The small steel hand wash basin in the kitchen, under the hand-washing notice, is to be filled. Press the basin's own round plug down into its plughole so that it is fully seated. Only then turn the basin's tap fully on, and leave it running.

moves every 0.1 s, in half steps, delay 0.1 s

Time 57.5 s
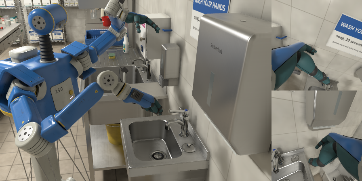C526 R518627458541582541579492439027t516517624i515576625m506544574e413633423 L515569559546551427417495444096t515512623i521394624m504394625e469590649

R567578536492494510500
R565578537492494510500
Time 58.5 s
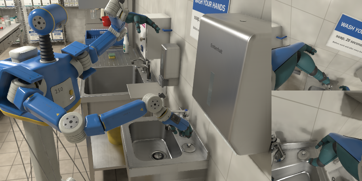C526 R552667476521592534586499449028t516517624i515576625m506544574e440638450 L515569559546551427417495444096t515512623i521394624m504394625e469590649

R513516506498498501500
hold
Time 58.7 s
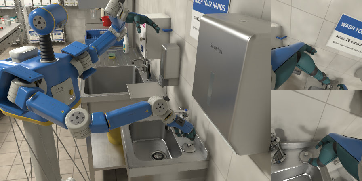C526 R556671478519593533587500450028t516517624i515576625m506544574e443638456 L516569560546551427417495444096t515512623i521394624m504394625e469590649

R496496498
hold
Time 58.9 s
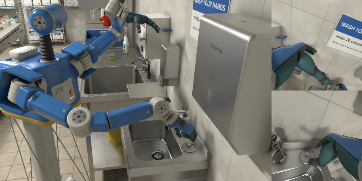C526 R556672478518593532587500451028t516517624i515576625m506544574e444638457 L516569560546551427417495444096t515512623i521394624m504394625e469590649

hold
hold
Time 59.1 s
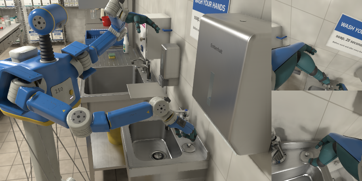C526 R556672478518593532587500450028t516517624i515576625m506544574e444638457 L515569559546551427417495444096t515512623i521394624m504394625e469590649

hold
R494494499
hold
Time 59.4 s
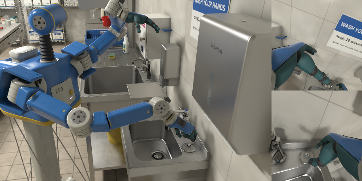C526 R556672478518593532587500450028t516517624i515576625m506544574e444638457 L515569559546551427417495444096t515512623i521394624m504394625e469590649

hold
hold
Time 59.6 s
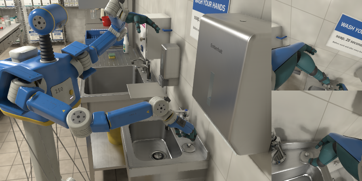C526 R556672478518593532587500450028t516517624i515576625m506544574e444638456 L515569559546551427417495444096t515512623i521394624m504394625e469590649

R507512507t500505500i500496500
R518528517
R521542522i500495500
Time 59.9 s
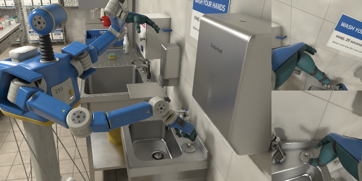C526 R557673478518593533587500450027t516518624i515576625m506544574e444638457 L515569559546551427417495444096t515512623i521394624m504394625e469590649

R517544520t500505499i501494499
R510544513t500501500i500498500
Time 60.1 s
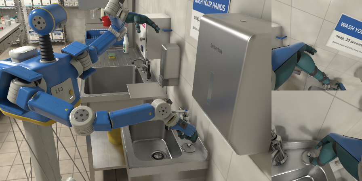C526 R559677480518593533587500450022t516521624i515573625m506544574e446639462 L515569559546551427417495444096t515512623i521394624m504394625e469590649

R504538507t500506499i500494499m500500499
R499522503t499498501i499502501m500500501
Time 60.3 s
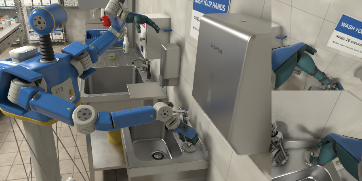C526 R561682482518593533587500451018t516523624i516570625m506544574e447640465 L516569560546551427417495444096t515512623i521394624m504394625e469590649

Rt500504500i500495500m500500499
R496498498t500497501i500503501m500500501
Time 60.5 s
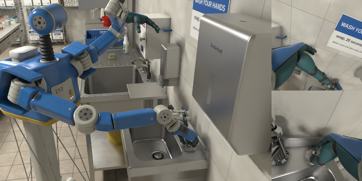C526 R561685483518593533587500450016t516525624i516569625m506544574e447641467 L516569560546551427417495444096t515512623i521394624m504394625e469590649

Ri500502500
hold
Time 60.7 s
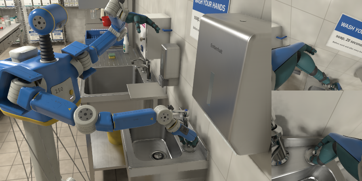C526 R561685483518593532587500450015t516525624i516568625m506543574e447641467 L515569559546551427417495444096t515512623i521394624m504394625e469590649

Rt499512500i500488500
Ri500488500
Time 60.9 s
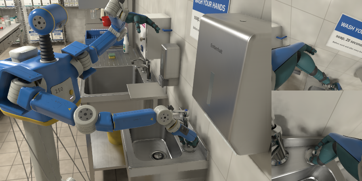C526 R561685482518593532587500450019t516523624i515571625m506544574e447641467 L515569559546551427417495444096t515512623i521394624m504394625e469590649

Rt500512500i501488500
Rt501504498i501496498m500500499
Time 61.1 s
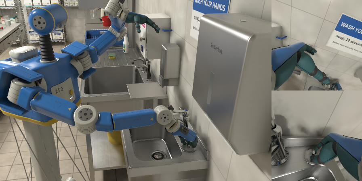C526 R561685482518593532587500450008t515530625i515563626m506544574e447641467 L515569559546551427417495444096t515512623i521394624m504394625e469590649

Rt501509497i501490496m500500497
Rt502515495i502485494
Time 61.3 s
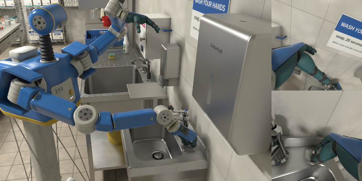C526 R561685483518593532587500450007t515531625i516563626m506544574e447641467 L515569559546551427417495444096t515512623i521394624m504394625e469590649

Rt502515495m500500497
Rt502516495m500500497
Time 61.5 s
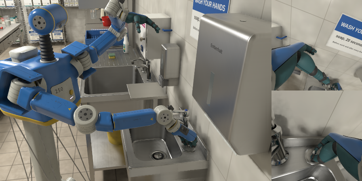C526 R561685482518593532587500450006t515531624i515562625m506544572e447641467 L515569559546551427417495444096t515512623i521394624m504394625e469590649

Ri503485495m500500497
Rm500500497
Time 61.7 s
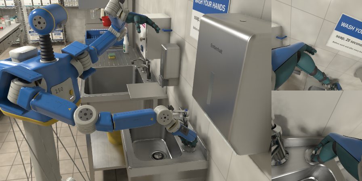C526 R561686482518593532587500450006t515532624i515562625m506544571e447641467 L515569559546551427417495444096t515512623i521394624m504394625e469590649

hold
R494492499m500500497
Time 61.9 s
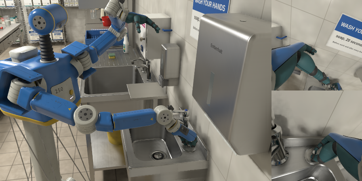C526 R561685482518593532587500450005t515532624i516562625m506544569e447641467 L515569559546551427417495444096t515512623i521394624m504394625e469590649

R486472500
R472452501500504500500
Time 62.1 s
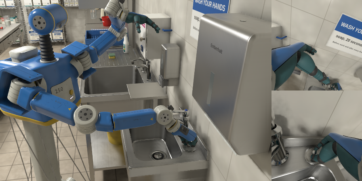C526 R561685483518593532587500450005t515532624i517562625m506544568e447641467 L515569559546551427417495444096t515512623i521394624m504394625e469590649

R444456504500512500500i501485495m500500497
R417474507500522500500e457524428
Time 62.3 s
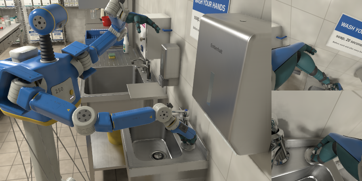C526 R559681483519593532586500450005t515532624i517562625m506544566e446641463 L516569560546551427417495444096t515512623i521394624m504394625e469590649

R398492510502528499500e448534428
R391500511502530499500m500501498e450536442
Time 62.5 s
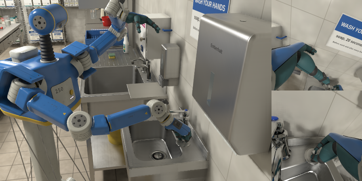C526 R552678483521593531583500444006t515532624i515562625m507544564e441643455 L516569560546551427417495444096t515512623i521394624m504394625e469590649

R393514517501532502500e458540463
R401528526501534502500e468542482
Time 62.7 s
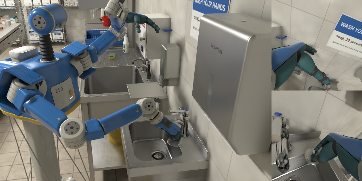C526 R542678484525592529576499435006t515532624i515562625m507544564e436647449 L515569559546551427417495444096t515512623i521394624m504394625e469590649

R419548541501536502500e484546508
R440564551500534500500
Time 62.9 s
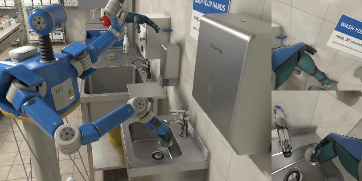C526 R532681487528592526568500427006t515532624i515562625m507545563e432651446 L515569559546551427417495444096t515512623i521394624m504394625e469590649

R463578561498534501500
R484582562499532503500
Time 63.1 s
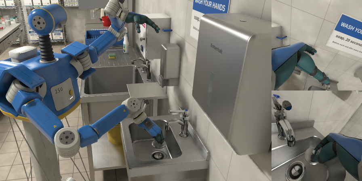C526 R525687491531592522559500419006t515532624i515562625m507545563e431656448 L515569559546551427417495444096t515512623i521394624m504394625e469590649

R502582560501524502500
R511580555500514500500
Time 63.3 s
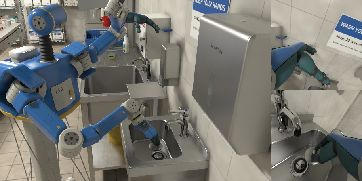C526 R524696497533593518549500413006t515532624i515562625m507545563e433661455 L515569559546551427417495444096t515512623i521394624m504394625e469590649

R516562542e515514554
R515544528500502500500e513504539
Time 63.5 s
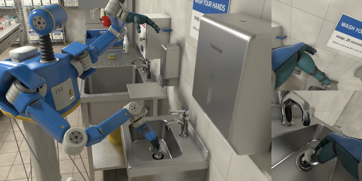C526 R525704503534593517544500410006t515532624i515562625m507545563e434665462 L516569560546551427417495444096t515512623i521394624m504394625e469590649

R510520513
hold
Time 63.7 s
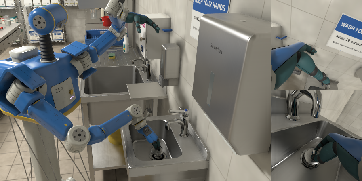C526 R527708506534593516543500410006t515532624i515562625m507545563e436665467 L516569560546551427417495444096t515512623i521394624m504394625e469590649

hold
hold
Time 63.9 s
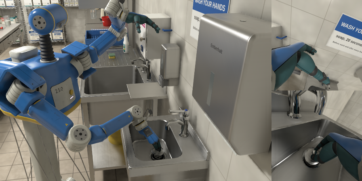C526 R528711507534593516543500410006t515532624i515562625m507545563e436666468 L515569560546551427417495444096t515512623i521394624m504394625e469590649

hold
R496498498
R497502492
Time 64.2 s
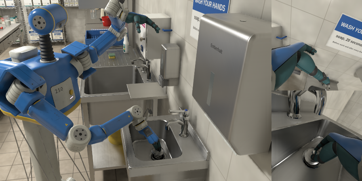C526 R528710507534593516543500410006t515532624i515562625m507545563e436666468 L515569559546551427417495444096t515512623i521394624m504394625e469590649

R498508485
R499518487
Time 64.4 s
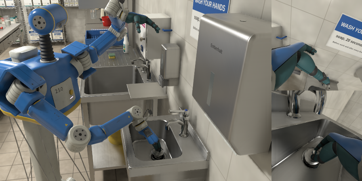C526 R528711506534593516543500410006t515532624i515562625m507545563e436666467 L515569560546551427417495444096t515512623i521394624m504394625e469590649

R497524492
R497524499
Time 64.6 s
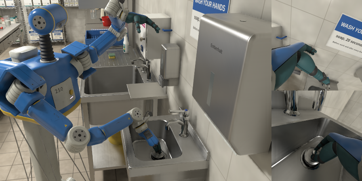C526 R528714505534593516543500410006t515532624i515562625m507545563e435666467 L515569559546551427417495444096t515512623i521394624m504394625e469590649

R497522499
R498518501
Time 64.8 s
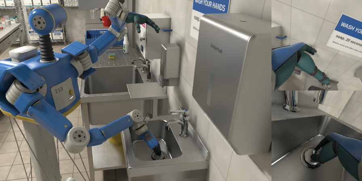C526 R528716505534593516543500410006t515532624i515562625m507545563e434667467 L515569559546551427417495444096t515512623i521394624m504394625e469590649

R497518499
R497520499
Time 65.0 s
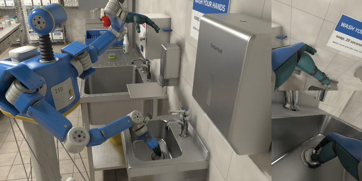C526 R528717505534593516543500410005t516533624i515562625m507545563e434668468 L515569560546551427417495444096t515512623i521394624m504394625e469590649

R499522498
R499526498
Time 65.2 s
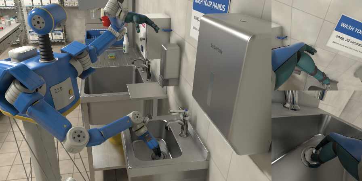C526 R528717505535592516543500410005t516533624i515562625m507545563e434668468 L514569560546551427417495444096t515512623i521394624m504394625e469590649

R499528498
R499530498
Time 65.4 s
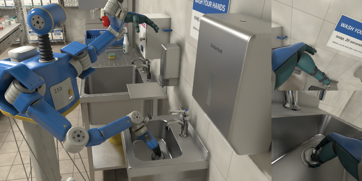C526 R528717505535592516544499410005t516533624i515562625m507545563e434668468 L514569560546551427417495444096t515512623i521394624m504394625e469590649

R499532498
hold
hold
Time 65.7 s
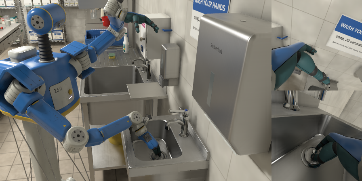C526 R528717505535592516544499410005t516533624i515562625m507545563e434668468 L514569560546551427417495444096t515512623i521394624m504394625e469590649

R499526498t500507498i501492498
R499518498t500499500i500499500
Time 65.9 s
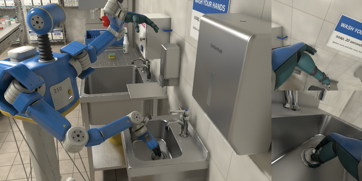C526 R528717505535592516544499410005t516533624i515562625m507545563e434668468 L514569560546551427417495444096t515512623i521394624m504394625e469590649

R499512498t500498500i500502500
R499504498t500496500i500505500
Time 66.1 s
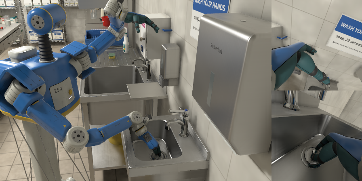C526 R528717505535592516544499410006t516532624i515562625m507545563e434668468 L515569560546551427417495444096t515512623i521394624m504394625e469590649

R497500499t500489500i500512500m500500502
R497496499t499482500i499518500m500497504
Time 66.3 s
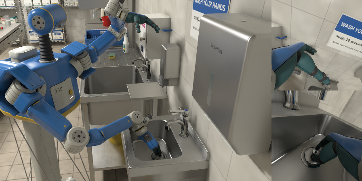C526 R528717505534593516543500410008t516531623i516563625m507545563e434668468 L515569560546551427417495444096t515512623i521394624m504394625e469590649

R497492499t499481500i500518500m500498508
R497488499t499484500i500515500m500498508
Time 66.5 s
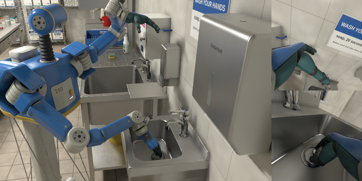C526 R528717505534593516543500410018t516524624i516570625m507544564e434668468 L516569560546551427417495444096t515512623i521394624m504394625e469590649

R497482499t500497501i500503500m500500506
R497476499t500503501i500496501m500501504
